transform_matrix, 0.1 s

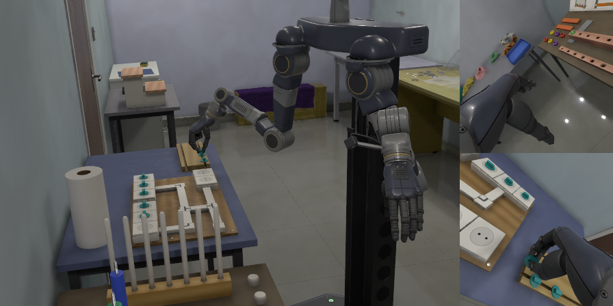R 322 -538 102, 1 -1 -100, 97 -26 1, 6, tips 15 36 124, 24 57 125, 6 57 125, -10 43 55, -22 41 51. L 268 538 216, 0 0 -100, -50 -87 0, 96, tips 15 12 123, 21 -106 124, 4 -106 125, -13 -107 122, -28 -104 102. Base. Camera 1021 1361 772, -38 -87 -33, -91 42 -6
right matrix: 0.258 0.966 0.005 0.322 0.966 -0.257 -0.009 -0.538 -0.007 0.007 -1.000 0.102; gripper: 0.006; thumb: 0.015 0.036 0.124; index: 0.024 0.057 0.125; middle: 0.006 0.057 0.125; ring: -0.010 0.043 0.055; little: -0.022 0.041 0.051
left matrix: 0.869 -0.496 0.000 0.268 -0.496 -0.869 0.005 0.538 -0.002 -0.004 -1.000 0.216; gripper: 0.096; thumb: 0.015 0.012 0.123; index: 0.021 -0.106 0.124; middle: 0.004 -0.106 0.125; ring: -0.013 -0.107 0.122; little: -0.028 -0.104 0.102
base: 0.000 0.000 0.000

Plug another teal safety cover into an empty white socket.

right matrix: 0.256 0.967 0.006 0.338 0.967 -0.256 -0.004 -0.489 -0.002 0.007 -1.000 0.102; gripper: 0.000; thumb: 0.016 0.052 0.118; index: 0.022 0.049 0.122; middle: 0.006 0.049 0.121; ring: -0.010 0.044 0.055; little: -0.021 0.041 0.051
left matrix: 0.869 -0.496 0.001 0.268 -0.496 -0.868 0.005 0.538 -0.002 -0.005 -1.000 0.216
